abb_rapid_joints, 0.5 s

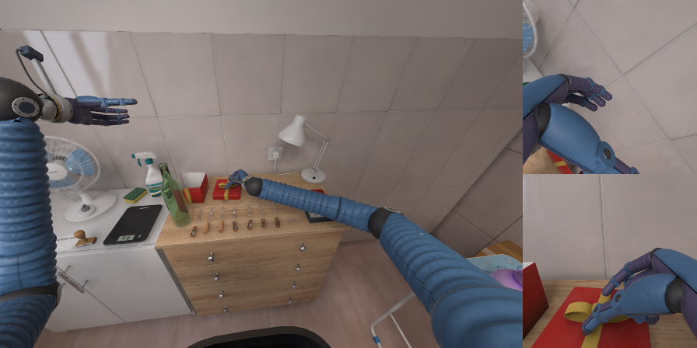R joints 61 29 -74 98 7 -46 116, 839 74 52, 36 69 -63, 93 -28 23, 24, tips 16 13 144, 15 69 142, 6 36 78, -9 31 70. L joints 45 35 3 124 44 -93 116, 706 339 468, 65 -74 -17, -64 -66 39, 116, tips 15 27 139, 23 -111 142, 6 -111 142, -11 -112 137. Torso joints 388. Camera 96 -8 604, 82 -10 -56, -12 -99 0
T_ROB_R: MoveAbsJ [60.6,29.3,-74.0,97.7,7.3,-45.7,115.8], vmax, fine, tool0;
T_ROB_R: g_MoveTo 24.0;
T_ROB_R: Set_thumb [16.1,13.3,144.4];
T_ROB_R: Set_index [15.1,68.9,141.9];
T_ROB_R: Set_middle [6.1,35.6,77.5];
T_ROB_R: Set_ring [-8.7,31.3,70.0];
T_ROB_L: MoveAbsJ [45.3,34.8,2.8,124.3,43.8,-93.0,116.2], vmax, fine, tool0;
T_ROB_L: g_MoveTo 116.2;
T_ROB_L: Set_thumb [15.1,26.8,138.8];
T_ROB_L: Set_index [23.1,-110.9,142.2];
T_ROB_L: Set_middle [6.0,-110.8,142.1];
T_ROB_L: Set_ring [-10.5,-111.5,137.5];
Set_torso [388.4];

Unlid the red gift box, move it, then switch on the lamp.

T_ROB_R: MoveAbsJ [63.5,30.0,-73.9,99.7,11.0,-47.9,114.7], vmax, fine, tool0;
T_ROB_R: g_MoveTo 23.5;
T_ROB_R: Set_thumb [15.2,13.8,144.4];
T_ROB_R: Set_index [15.1,69.0,141.9];
T_ROB_R: Set_middle [6.3,35.5,78.7];
T_ROB_R: Set_ring [-8.7,31.2,69.8];
